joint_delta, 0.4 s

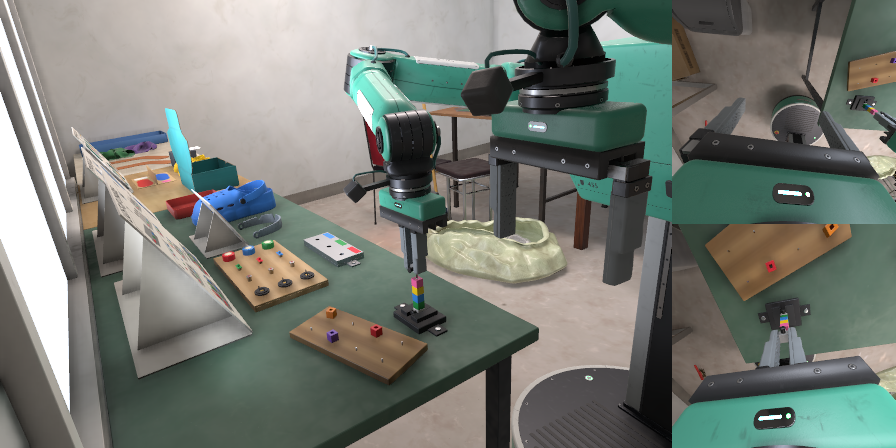R joints 105 24 -106 100 -78 78 -113, 560 -56 108, -1 0 -100, 10 -100 0, 13. L joints 108 45 -90 93 103 -102 49, 609 258 264, 0 0 -100, 0 -100 0, 110. Torso joints 523. Camera 921 532 443, -34 -87 -35, -91 40 -11

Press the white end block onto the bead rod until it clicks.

R493500496502492493502487
